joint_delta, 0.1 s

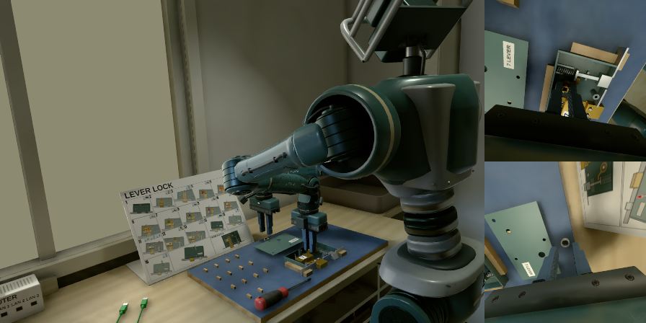R joints 58 -3 -61 43 -133 86 130, 553 -16 58, -1 -1 -100, 100 0 -1, 27. L joints 69 9 -104 92 -113 74 0, 360 -28 46, 0 -1 -100, -100 -3 0, 12. Torso joints 486. Base. Camera -350 806 550, 76 -62 -19, -64 -77 -7

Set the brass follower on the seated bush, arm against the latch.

R499496499489499493496500 L500500500500500500500496 B500500500
